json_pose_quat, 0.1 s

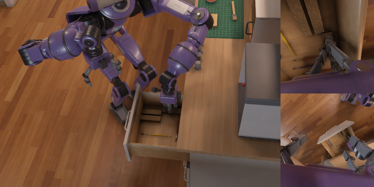R 486 -310 992, 0 0 -100, 0 100 0, 128. L 593 -33 619, 0 1 -100, -70 71 1, 5. Camera 1493 -649 2124, -56 29 -77, 57 82 -11
{"right": {"position": [0.486, -0.310, 0.992], "rotation": [0.000, 0.001, 1.000, 0.000], "gripper": 0.128}, "left": {"position": [0.593, -0.033, 0.619], "rotation": [0.001, 0.380, -0.925, -0.003], "gripper": 0.005}}

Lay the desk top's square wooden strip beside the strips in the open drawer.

{"left": {"position": [0.589, -0.028, 0.617], "rotation": [0.000, 0.380, -0.925, -0.003], "gripper": 0.007}}
